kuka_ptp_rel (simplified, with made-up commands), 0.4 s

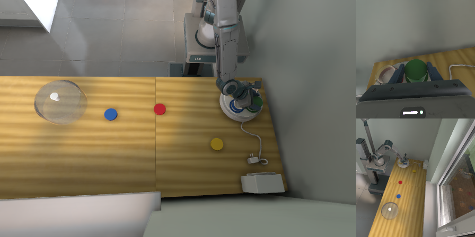R joints 27 35 31 126 70 43 32, 475 175 104, 8 83 -54, 100 -10 1, 59. Torso joints 475. Camera 816 -266 827, -34 8 -94, 4 100 8

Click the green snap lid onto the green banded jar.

PTP_REL {A1 0.05, A2 -0.08, A3 0.02, A4 0.08, A5 0.02, A6 0.03, A7 -0.04}
GRIP(48.4)
